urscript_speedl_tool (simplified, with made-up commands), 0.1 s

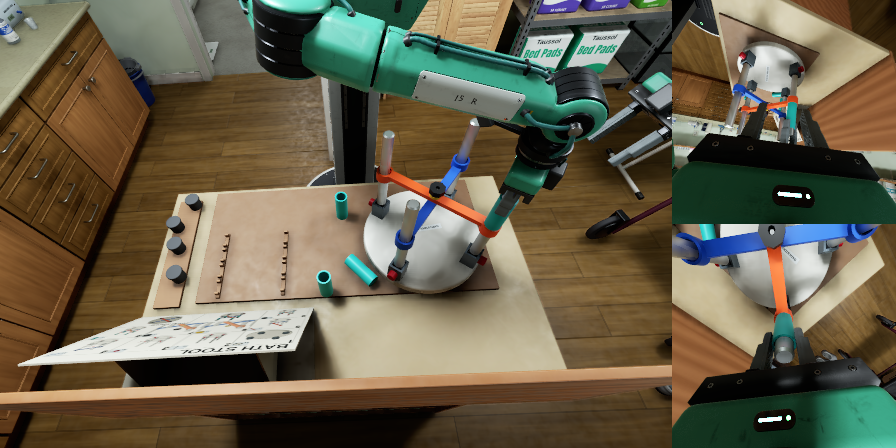R 284 492 355, 0 100 1, 56 -1 83, 31. L 470 450 441, -63 76 -14, 21 0 -98, 50. Base. Camera 766, -5 84 54, 100 5 0

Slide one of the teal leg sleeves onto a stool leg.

right: speedl(in_tool([0.000, 0.000, 0.000, 0.00, 0.00, 0.00]), a=5)
right: rq_move(192)
left: speedl(in_tool([0.000, 0.000, 0.000, 0.00, 0.00, 0.00]), a=5)
left: rq_move(140)
set_base([0.000, 0.000, 0.00])
